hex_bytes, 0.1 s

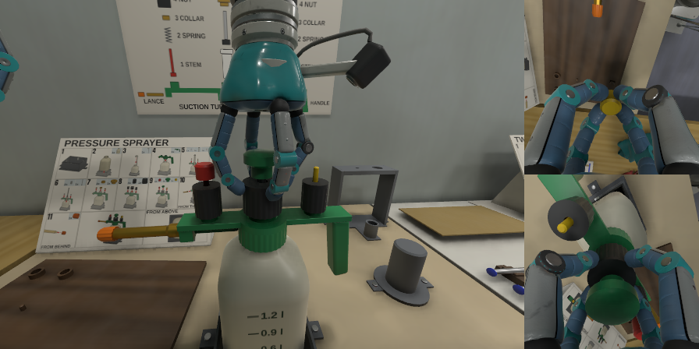R 2 68 195, 0 100 -1, -94 0 -34, 40, tips 0 -25 122, 25 0 123, 0 28 123, -28 0 123. L -240 -11 140, 0 100 -1, 85 0 -53, 13, tips 0 12 123, 13 0 122, 0 -15 123, -14 0 122. Base. Head -2 17. Camera 320, 0 30 95, 100 0 0

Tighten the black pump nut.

8008008008028007C4C9780079982788D7F384080088D8407737F3840800800800800800800FFB80080080080080080080080080080D800800800800800800800
